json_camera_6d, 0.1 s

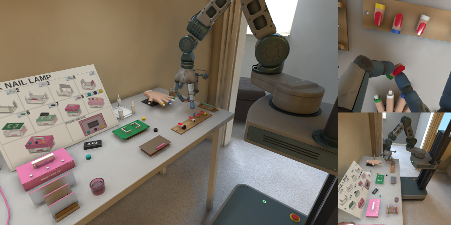R 82 -68 952, -1 88 47, -99 7 -14, 8, tips 0 -14 156, 125 0 137, 0 13 155, -126 0 136. Base. Camera 468, -3 -89 -46
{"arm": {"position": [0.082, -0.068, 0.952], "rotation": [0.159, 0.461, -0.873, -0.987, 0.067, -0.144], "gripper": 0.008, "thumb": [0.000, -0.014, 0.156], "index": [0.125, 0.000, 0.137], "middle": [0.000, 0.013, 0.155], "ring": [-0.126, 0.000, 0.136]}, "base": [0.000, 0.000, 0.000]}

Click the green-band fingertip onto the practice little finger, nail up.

{"arm": {"position": [0.086, -0.081, 0.978], "rotation": [0.590, 0.399, -0.702, -0.807, 0.270, -0.525], "gripper": 0.000, "thumb": [0.000, 0.006, 0.145], "index": [0.126, 0.000, 0.136], "middle": [0.000, -0.019, 0.132], "ring": [-0.126, 0.000, 0.136]}, "base": [0.000, 0.000, 0.000]}
